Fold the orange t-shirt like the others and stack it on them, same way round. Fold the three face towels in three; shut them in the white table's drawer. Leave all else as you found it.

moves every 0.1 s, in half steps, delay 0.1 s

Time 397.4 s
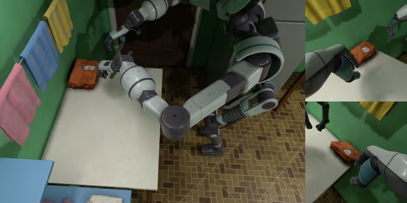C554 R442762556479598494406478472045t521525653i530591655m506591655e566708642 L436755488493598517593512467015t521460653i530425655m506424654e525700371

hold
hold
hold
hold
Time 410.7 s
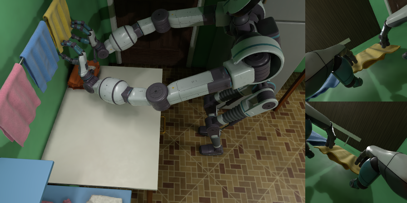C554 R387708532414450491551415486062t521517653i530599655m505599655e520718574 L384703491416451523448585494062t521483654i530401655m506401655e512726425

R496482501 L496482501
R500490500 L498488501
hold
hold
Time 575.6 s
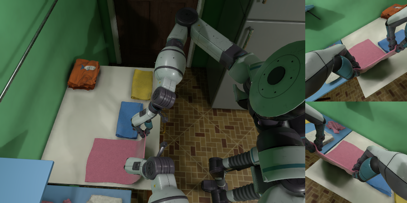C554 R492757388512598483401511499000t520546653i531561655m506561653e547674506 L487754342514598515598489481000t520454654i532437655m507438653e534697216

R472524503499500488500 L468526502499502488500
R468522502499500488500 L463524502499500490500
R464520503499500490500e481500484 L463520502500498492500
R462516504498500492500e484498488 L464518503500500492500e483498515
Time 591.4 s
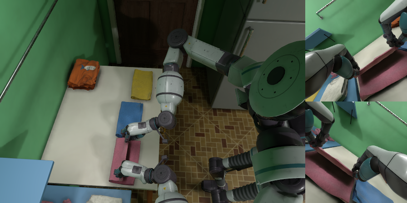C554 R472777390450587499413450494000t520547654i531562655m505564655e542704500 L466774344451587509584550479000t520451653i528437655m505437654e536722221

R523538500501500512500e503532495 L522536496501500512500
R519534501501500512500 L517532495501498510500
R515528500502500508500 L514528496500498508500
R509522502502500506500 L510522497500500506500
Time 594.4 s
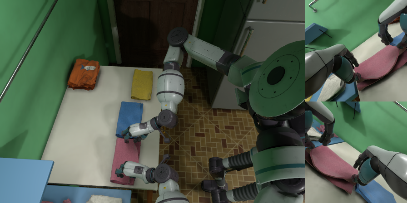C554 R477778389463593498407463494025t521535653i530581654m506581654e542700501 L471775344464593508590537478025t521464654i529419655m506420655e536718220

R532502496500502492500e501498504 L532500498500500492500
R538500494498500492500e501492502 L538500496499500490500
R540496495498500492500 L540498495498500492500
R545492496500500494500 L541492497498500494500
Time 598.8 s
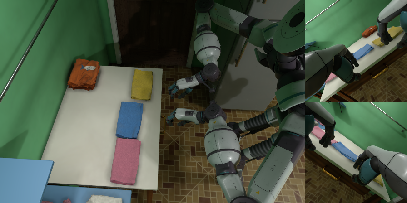C554 R541767456468595498405468495025t521535653i530581654m506581654e587696571 L535766412470595508592531477025t521464654i529419655m506420655e581715285

hold
B497500500
B486499500
B470499500
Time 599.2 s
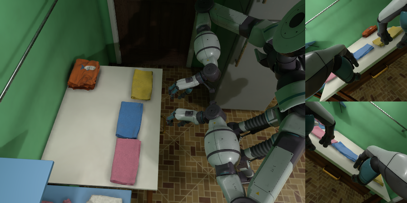C554 R541768456468595498405468495025t521535653i530581654m506581654e587696571 L535767411471595508593531477025t521464654i529419655m506420655e582715285

B456500500
B446500500
B442500500
B444500500
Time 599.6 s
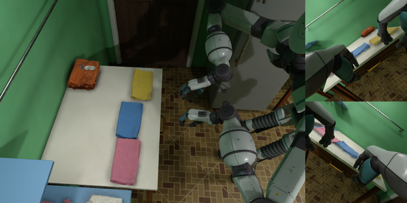C554 R564767454468595498405468495025t521535653i530581654m506581654e610696570 L558766409470595508592531477025t521464654i529419655m506420655e604715283

B453500500
B466500500
B482500500
hold
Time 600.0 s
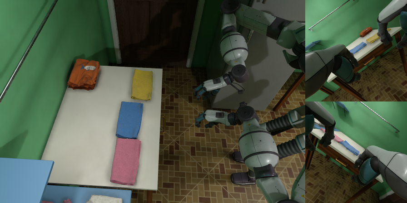C554 R580767453468595498406468495025t521535653i530581654m506581654e624696568 L574766408470595508592531478025t521464654i529419655m506420655e618715282

hold
hold
hold
hold
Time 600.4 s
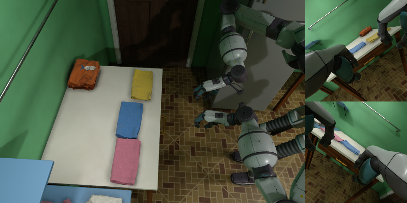C554 R578768453468595498405468495025t521535653i530581654m506581654e625696568 L572767408471595508593531477025t521464654i529419655m506420655e619715281

hold
hold
hold
hold
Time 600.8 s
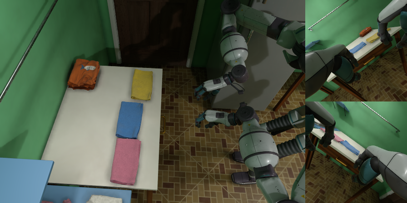C554 R579767453468595498405468495025t521535653i530581654m506581654e625696568 L573766408470595508592531477025t521464654i529419655m506420655e619715281

hold
R493510498500502506500t500497500i500503500m500503500 L496496493501500502500
R480522495499504513500t500496500i500504500m500504500 L487494483
R468536490501504518500 L479494475501500504500
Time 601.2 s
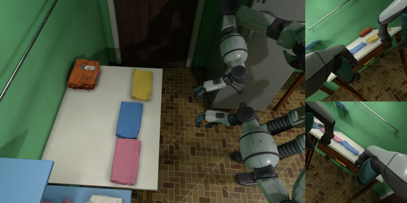C554 R578769452466594498406466496028t521534653i530582654m506582654e625697568 L572766407470595508592532478025t521464654i529419655m506420655e620714281

R459542486500506525500e475550467 L473492468501500504500
R454552483499506529500e470558458 L470492465499500504500
R452554482501508533500e469564452 L465490464
R451556480501506533500e472568450 L466494468501500502500
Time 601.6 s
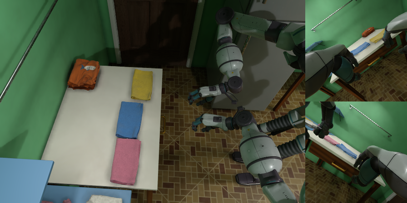C554 R567779449447585500415447500033t521531653i530585654m506585654e618710559 L565764400467594508591534477025t521464654i529419655m506420655e626710275

R450554476500506531500e473564447 L465496468
R452558474501504529500e475562445 L466500472
R450556474502504531500e476560440 L464498472501500498500
R451556472501504529500e477560438 L464500474501500496500
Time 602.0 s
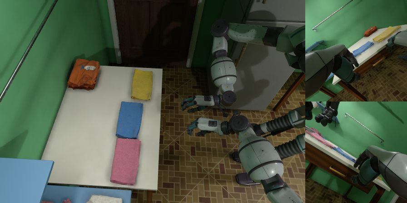C554 R556790444430572503428430503033t521531653i530585654m506585654e613723548 L558764394467594508591534478025t521464654i529419655m506420655e630707271

R451554472501504527500e479556437 L464498474500500494500
R453550471502502524500e482552439 L467500478500500492500
R457546472502502522500e497560449 L469498484500500492500
R467536476501502518500e511564464 L474498488498500494500
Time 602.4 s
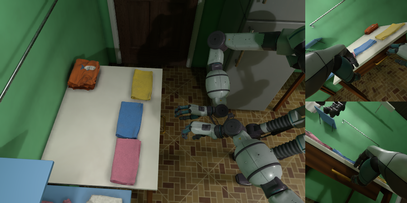C554 R546800438419558505442419504033t521531653i530585654m506585654e610735535 L551764389473596508593529477025t521464654i529419655m506420655e631704270

R477526483500502515500e512548474 L481498493499500496500
R488514493 L491498496
hold
hold
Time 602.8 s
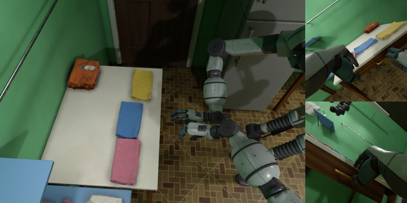C554 R542803436415553506447415504033t521531653i530585654m506585654e611741532 L549763388474596508594527477025t521464654i529419655m506420655e631703270

hold
R496504499
R491508498
R486512495
R482514494502498501500
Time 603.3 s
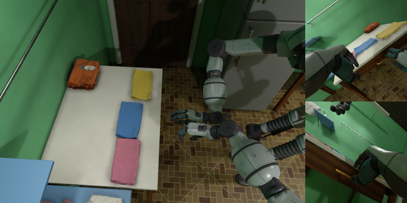C554 R541804435415553506447415504033t521531653i530585654m506585654e611742531 L549763388474596507594527477025t521464654i529419655m506420655e631703270

R478516495
R477518498501500502500
R476518496e494504485
R476516496e491502484
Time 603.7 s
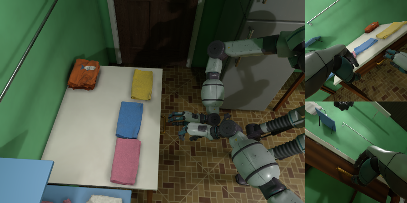C554 R537808435415552506448414503033t521531653i530585654m506585654e610744528 L549763388474596507594527477025t521464654i529419655m506420655e631703270

R474514497
R477516498
R475516500
R475514500
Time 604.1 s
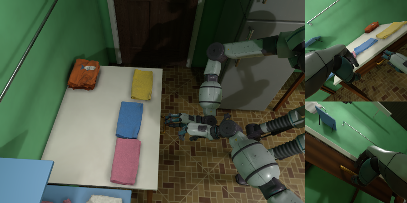C554 R532811434415552506448414503033t521531653i530585654m506585654e610744526 L549763388474596507594527477025t521464654i529419655m506420655e631703270

R475512500e494500487
R477510498e493498488
R482508501
R488508501
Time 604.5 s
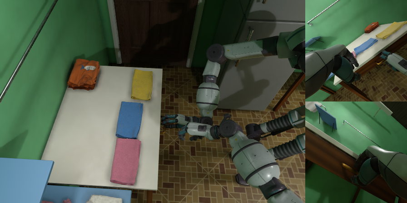C554 R527814434415552506449414503033t521531653i530585654m506585654e609745523 L549763388474596507594527477025t521464654i529419655m506420655e631703270

R492504502
hold
hold
hold
